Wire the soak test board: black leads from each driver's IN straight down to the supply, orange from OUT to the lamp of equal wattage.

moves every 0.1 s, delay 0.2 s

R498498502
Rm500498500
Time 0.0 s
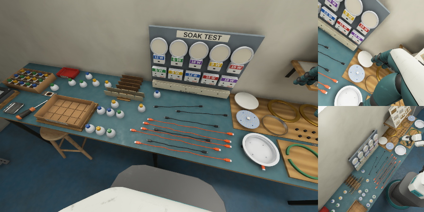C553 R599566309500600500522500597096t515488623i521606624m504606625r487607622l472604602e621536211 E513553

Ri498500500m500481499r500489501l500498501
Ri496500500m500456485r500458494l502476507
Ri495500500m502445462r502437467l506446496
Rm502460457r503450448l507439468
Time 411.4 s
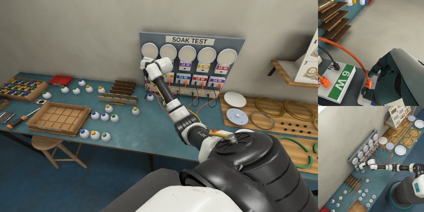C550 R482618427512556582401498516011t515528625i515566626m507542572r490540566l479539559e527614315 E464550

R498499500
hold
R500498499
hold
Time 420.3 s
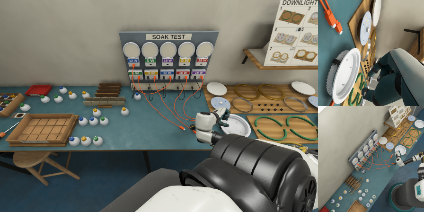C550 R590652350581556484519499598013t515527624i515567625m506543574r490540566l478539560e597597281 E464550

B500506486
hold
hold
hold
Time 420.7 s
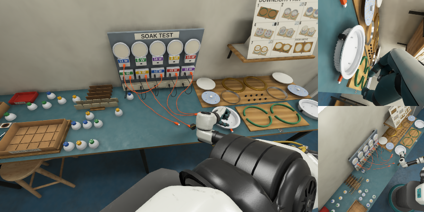C550 R592652351581556484519500598013t515527624i515567625m506543574r490540566l478539560e598597278 E464550

hold
hold
hold
hold
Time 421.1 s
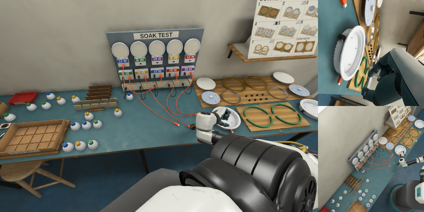C550 R591652349581556484519500598013t515527624i515567625m506543574r490540566l478539560e597597277 E464550

hold
hold
hold
R488499502501503500500
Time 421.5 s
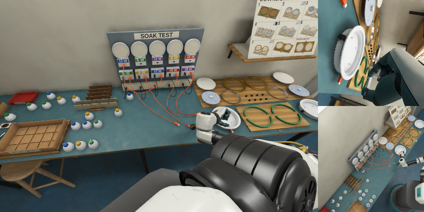C550 R591652350581556484519500598013t515527624i515567625m506543574r490540566l478539560e597597277 E464550

R477500505501507501500
R465502508501510501500
R457502511500512501500
R451504512500514500500
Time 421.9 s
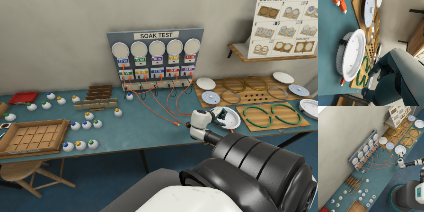C550 R585653351579557479526499597013t515527624i515567625m506543574r490540566l478539560e590606276 E464550

R448504513500514500500
R447505512500514499500
R449506512499514499500
R454508509499512499500
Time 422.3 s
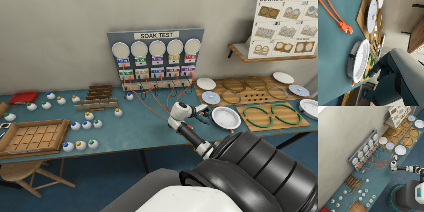C550 R565655355573558464545499589013t515527624i515567625m506543574r490540566l478539560e560627280 E464550

R462509507499509499500
R475511503500506500500
R485512501500504500500
R494508499
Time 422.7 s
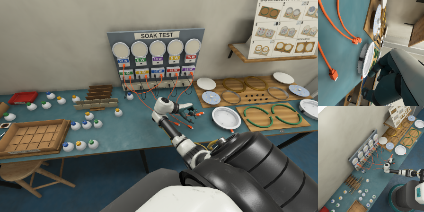C550 R547659358568555451559500581013t515527624i515567625m506543574r490540566l478539560e535629289 E464550

R498502499500501501500
hold
hold
R500509498t500501500i500499500
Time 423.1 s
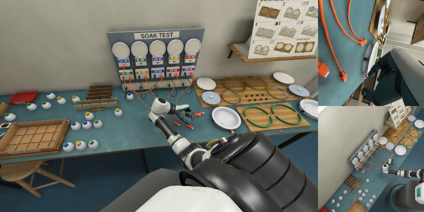C550 R544662359566556449561500579013t515527624i515567625m506543574r490540566l478539560e529629291 E464550

R500520498
R500527498
R500527499500501500500
R500523499t500499500
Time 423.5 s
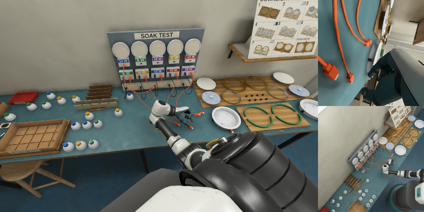C550 R544668358566556449561500579012t515528624i515566625m506543574r490540566l478539560e529629291 E464550

R500515499
R500507499
R499501499
hold
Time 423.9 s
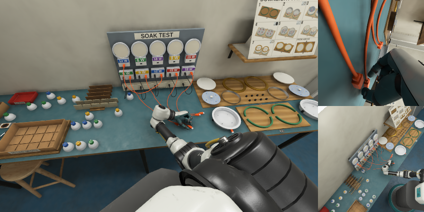C550 R545677358565555449562500579012t514527624i515566625m506543574r490540566l478539560e526628292 E464550

Rt501500500
Rt501505500i501495500
hold
Ri501494500
Rt501504500i501493499
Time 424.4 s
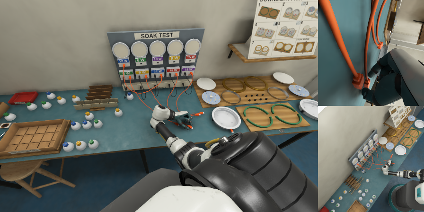C550 R545677359565556449562500579012t514528624i515566625m506543574r490540566l478539560e526628292 E464550

Rt501504500i501492499
Ri501492499
Rt500504500i501492499
Rt500504500i501491499
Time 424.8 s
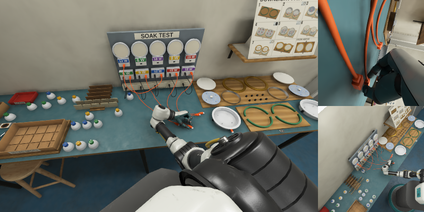C550 R545677359566556449562500579005t514533624i515564626m506543574r490540566l478539560e526628292 E464550

Rt500505500i501490499
Rt501503499i502492498m500500499
Rt501508497i502487495m500500497r500500498l501501498
Rt502512495i503483493r500500497
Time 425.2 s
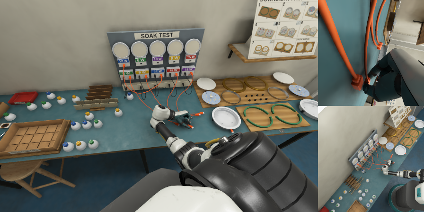C550 R545677359566556449562499579002t514535625i515561627m506543575r490540566l478539560e526628292 E464550

Rm500500497r500500497l501500497
Rt501512496i503483494m500500497r500500497l500500497
Rm500500497r500500497
Rm500500497r500500497l500500498
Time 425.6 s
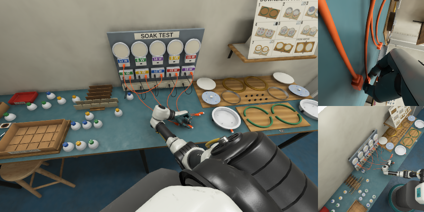C550 R545677359566556449562499579000t515537624i515560626m506543572r490540564l479540558e526628292 E464550

Rm500500497r500500497l501501498
R499499497t501514495i503481493m500500497l501501498
R499489499500499501500t502516495i504479493m500500497r500501497l500501498
R499476502500497501500t502516494m500500497l500500498
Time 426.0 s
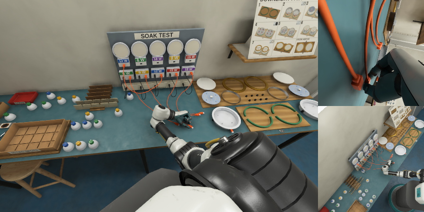C550 R545677359566556449562499579000t515537624i515560626m506544568r490540560l479540554e526628292 E464550

R498466508499492501500t501512496i502485495m500500497l500500498
R497463513498487501500t501508498i499491497m500501498r499501499l500501499
R496464515498483502500t502509498
R496468517498481502500r500502499
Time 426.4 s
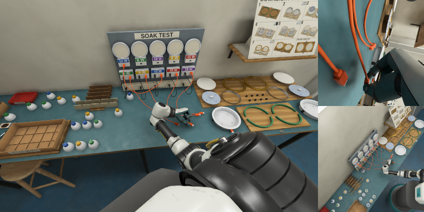C550 R544669360567556452557501582001t514536624i517559626m507544564r490541557l479541552e529629291 E464550

R496472517498481502500t502510497
R496475517498481502500
R495476517498481502500
R495477517498481502500
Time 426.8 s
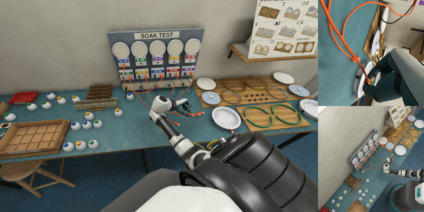C550 R543656368576557470534505594002t515535625i516559626m507545563r490543556l478542551e533630289 E464550

R495479517498481503500
R495479518499481503500
R494480518499481502500
R494481518499480501500t502511496i502489496
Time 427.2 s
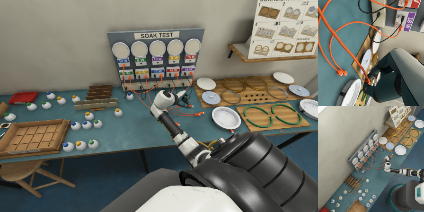C550 R541647377580559490506509599002t515535624i515559626m507545563r490543556l478542551e538629290 E464550

R494482519499481502500t502513496i502487496
R494482519499481502500t501511496i502489496
R493483519499481502500t501512496i502487496
R493484519499480501500t502514496i503485495
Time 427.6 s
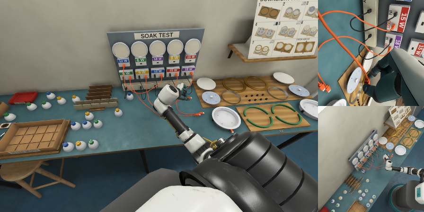C550 R539639386578562511478511597001t515535624i516559626m507545563r490543556l478542551e544627292 E464550

R493484520499480501500t502516495i503483494
R493484520499481501500t502517494i503482493
R493485520499481501500t502518494i502481493l500500499
R493486520499481501500
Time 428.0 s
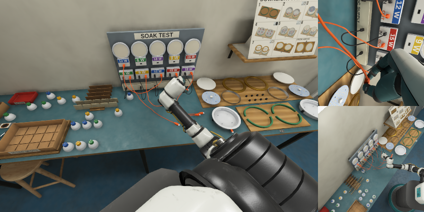C550 R536633395571563531451512586001t515536624i516559626m507545563r490543556l478542551e553623296 E464550

R493486519499481502500
R493486519499481502500
R493487520500480501500
R493488520500480501500
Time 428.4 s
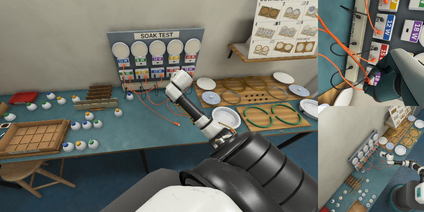C550 R533628405559565548429513569001t515536624i515559626m507545563r490543556l478542551e561616302 E464550

R494488519500481502500
R494489519500481502500
R494490518501481502500
R494490517502480503500
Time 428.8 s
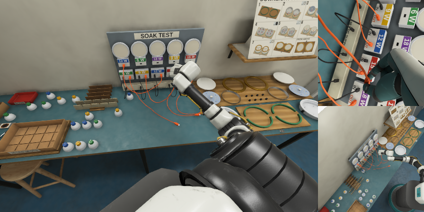C550 R529623414542566562412512546001t515536624i515559626m507545563r490543556l478542551e569607308 E464550

R495491517502480503500
R496491517503481503500
R496493517504482504500
R496494517505482504500
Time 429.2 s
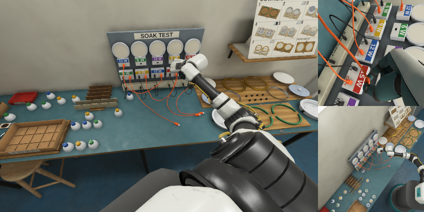C550 R526620422520566573402508520001t515536624i515559626m507545563r490543556l478542551e573599313 E464550

R496495517505484504500t502515495i503483494
R496495516505486504500t502510497i502489496r499500499
R496496514505490504500t501508497i501490497r499500500
R497497512504494503500l500500501
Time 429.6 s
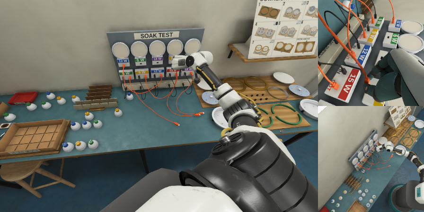C550 R524618431498561579400502495001t515536624i515559626m507545563r490543556l478542551e570595319 E464550

R498498507t501509497
hold
hold
hold
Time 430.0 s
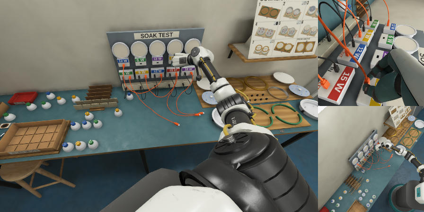C550 R523617436487557581401498485002t515535624i515559626m507545563r489543556l478542551e565593323 E464550

hold
hold
R500497498
hold
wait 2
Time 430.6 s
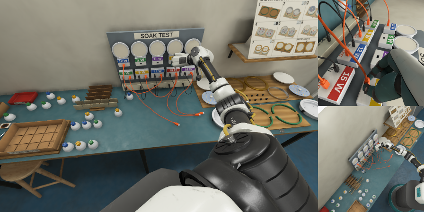C550 R523617436487557581401499486002t515535624i515559626m507545563r489543556l478542551e564593323 E464550

hold
R500497500498500500500t501510497i502489497
R500497503497499500500t501511497
R500497503497499500500
R499498502l501500500
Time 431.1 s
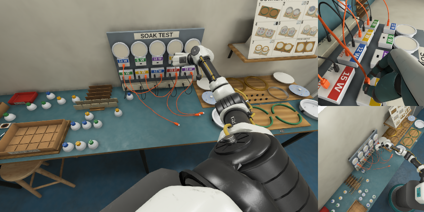C550 R523617437487558580401498485002t515535624i516559626m507545563r489543556l478542551e564593324 E464550

R499498503
R499497504
hold
R500498501t501512496i502487495
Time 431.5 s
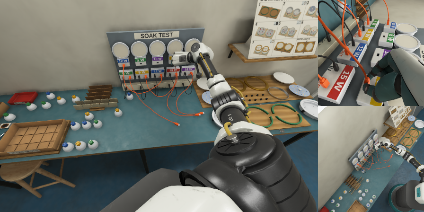C550 R523617439486560579401498485001t516536624i516560627m507545563r489543556l478542551e560591327 E464550

Rt501514495i502485494
Rt501516494i502483493
Rt501518493i503481493
Rt502520492i504480492
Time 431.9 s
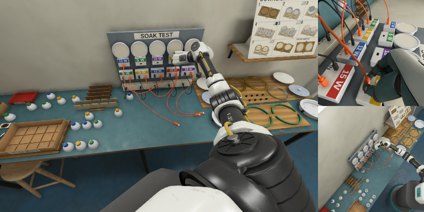C550 R523616439486560579401498485001t516536624i516559626m507545563r489543556l478542551e559591328 E464550

Ri504479492
Ri503478491r500500499
hold
hold
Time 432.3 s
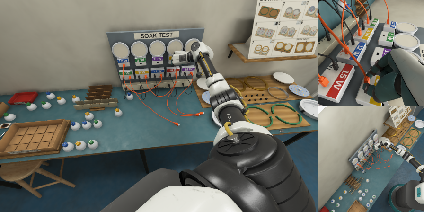C550 R523616440487560579401498485000t516537624i519559626m507545563r489543556l478542551e559591328 E464550

Rt505516495i495481492
Rt508513496i493483493
Rt510515495i495481492
Rt510520493
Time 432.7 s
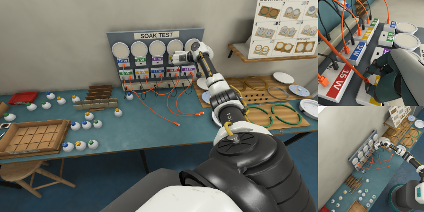C550 R523616439486560579401498485000t511538623i523558626m507545563r490543556l478542551e559591328 E464550

Rt506522492
Rt503516494i498485494
Rt503517494i498482493
Rt503519493i499480492
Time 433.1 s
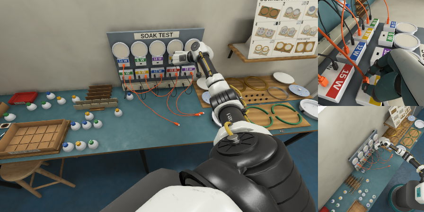C550 R523616440486560579401498485001t518536624i521559626m507545563r490543556l478542551e559591328 E464550

Rt504521492i502479492
hold
hold
Rt501520492
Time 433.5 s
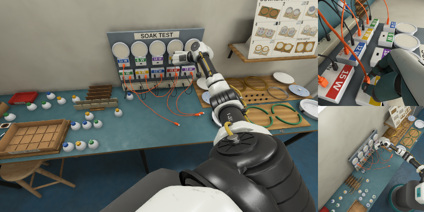C550 R523616439486560579401498484001t519536624i515559626m507545563r490543556l478542551e559591328 E464550

hold
hold
hold
hold
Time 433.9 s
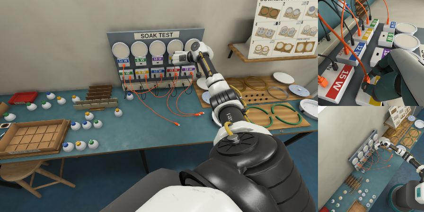C550 R523616439486560579401498484000t519537624i515560626m507545563r490543556l478542551e559591328 E464550

R500499499500500507500t500522491i505475490
R501499499499500513500t500524489i505473488
R502499502499500510500
R502498504
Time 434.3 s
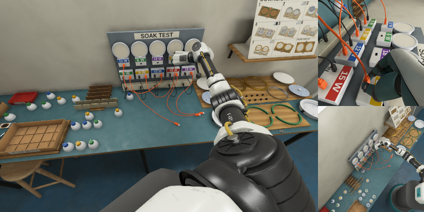C550 R523617439482559579402492484000t519537624i515559626m507545563r490543556l478542551e559591328 E464550

R501498505t500524490i505472488
R500498506
R499499506
hold
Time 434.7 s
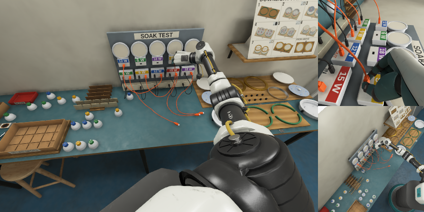C550 R523616441478559578402485484000t519537624i516560626m507545563r490543556l478542551e558589330 E464550

hold
Rt498523490i505472487
R499499504501501499500t498526488i506469485
R499498504501501496500t498528487i506466483
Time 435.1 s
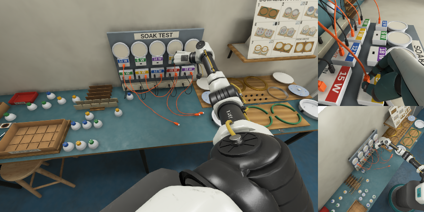C550 R523617441478559578402485484000t519538624i515560626m507545563r490543556l478542551e557588331 E464550

R499498503502501492500t498529486i506466482
R499498503502501489500
R499498503502501489500
R499498505
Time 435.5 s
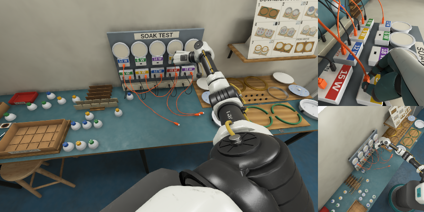C550 R524616441483559579402493484000t519538624i516560626m507545563r490543556l478542551e557589330 E464550

R500498507501501497500
R500498509
R500498509
R500500507t502529486
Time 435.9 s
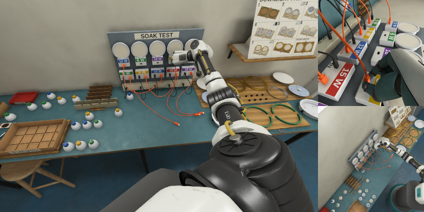C550 R524616442488560579401501484000t519538623i516560626m507545563r490543556l478542551e556590331 E464550

hold
R501500503
hold
hold
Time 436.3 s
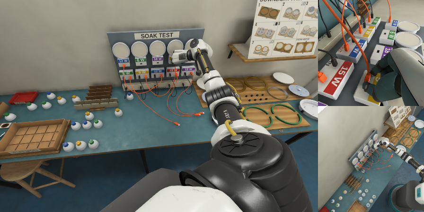C550 R523616443488560579401501484000t518538623i516560626m507545563r490543556l478542551e554589332 E464550

hold
hold
hold
R502500499
R502500496t502525489i506469486
